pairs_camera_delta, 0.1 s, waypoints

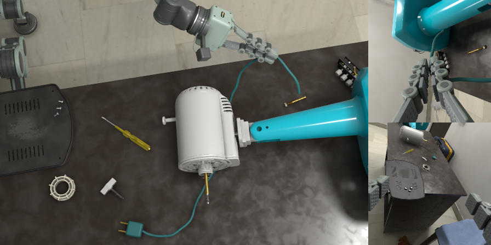R -809 -99 1137, 92 34 18, -21 84 -49, 116. L 187 -152 1251, 90 38 20, -41 59 70, 5. Camera 1976, -4 -32 -95

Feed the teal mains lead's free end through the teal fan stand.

R: position x=+0 y=+0 z=+0 | L: position x=-12 y=+9 z=-14 rotation rx=+8.7 ry=+6.2 rz=+3.9 grip=-5
